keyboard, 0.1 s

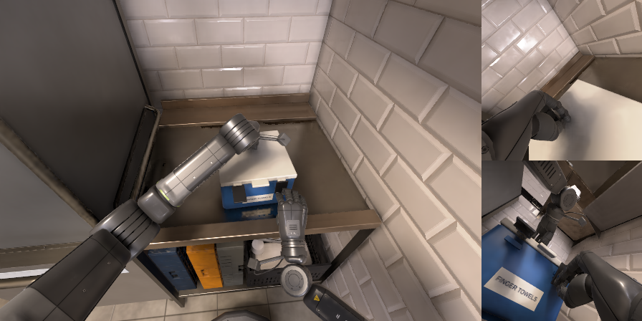R 118 521 366, 0 32 95, 0 -95 32, 0, tips 12 40 121, 21 45 124, 4 50 125, -13 52 121, -28 53 109. L 35 458 511, 3 97 23, -16 23 -96, 0, tips 14 -51 120, 27 -51 125, 3 -48 124, -13 -51 122, -28 -53 110. Base. Head -6 46. Camera 1476, 0 71 70, 100 0 0

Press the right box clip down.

R> w1 L> index -1 1 0
